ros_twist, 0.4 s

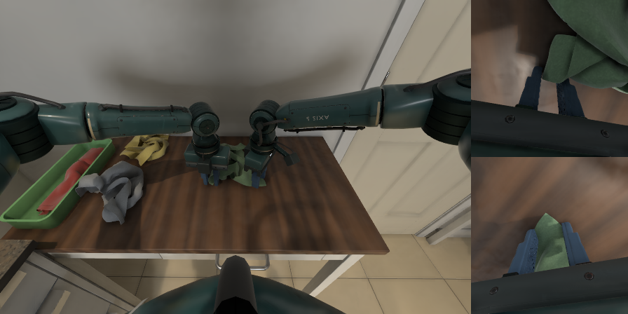R 482 -70 864, 0 -1 -100, -86 51 0, 34. L 477 72 862, 1 0 -100, -14 -99 0, 21. Base. Head 0 42. Camera 112 0 1284, 74 0 -67, 0 -100 0

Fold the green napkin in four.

right_twist: {linear: {x: 0.001, y: 0.000, z: 0.000}, angular: {x: 0.00, y: 0.00, z: 0.02}}
right_gripper: {position: 0.027}
left_twist: {linear: {x: 0.002, y: -0.001, z: -0.003}, angular: {x: 0.00, y: 0.00, z: -0.02}}
left_gripper: {position: 0.017}
cmd_vel: {linear: {x: 0.000, y: 0.000}, angular: {z: 0.000}}
head: {pan: 0.00, tilt: 0.00}
